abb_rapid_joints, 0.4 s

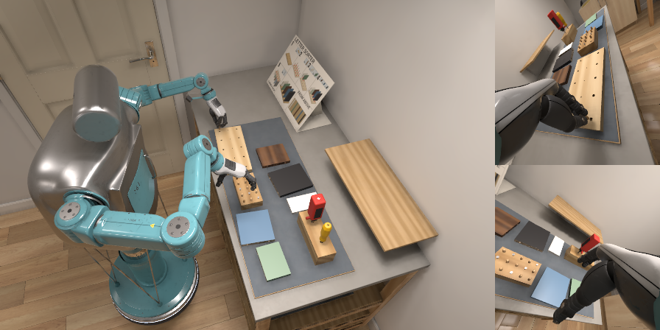R joints 104 16 -89 111 -119 94 -86, 462 1 257, 0 0 -100, 100 0 0, 96, tips 15 -12 123, 21 106 124, 4 106 125. L joints -17 50 34 101 84 -76 -50, 350 485 67, 0 0 -100, -79 61 0, 0, tips 15 -38 124, 24 -50 125, 7 -54 125. Torso joints 324. Base. Camera 529 -694 1219, -2 63 -78, 100 4 0
T_ROB_R: MoveAbsJ [104.4,15.6,-88.7,110.9,-118.5,93.6,-86.0], vmax, fine, tool0;
T_ROB_R: g_MoveTo 96.0;
T_ROB_R: Set_thumb [15.0,-12.0,123.1];
T_ROB_R: Set_index [21.2,105.6,124.3];
T_ROB_R: Set_middle [4.0,106.3,125.3];
T_ROB_L: MoveAbsJ [-17.2,50.3,34.0,101.5,83.6,-75.8,-50.1], vmax, fine, tool0;
T_ROB_L: g_MoveTo 0.0;
T_ROB_L: Set_thumb [14.9,-37.5,124.2];
T_ROB_L: Set_index [23.6,-49.7,125.5];
T_ROB_L: Set_middle [6.7,-54.1,125.4];
Set_torso [324.4];
Set_base [0.0,0.0,0.0];

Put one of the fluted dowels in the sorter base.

T_ROB_L: MoveAbsJ [-17.2,50.0,33.3,101.3,83.0,-75.2,-50.4], vmax, fine, tool0;
T_ROB_L: Set_thumb [15.4,-39.0,123.8];
T_ROB_L: Set_index [24.3,-52.5,125.7];
T_ROB_L: Set_middle [6.7,-53.9,124.7];
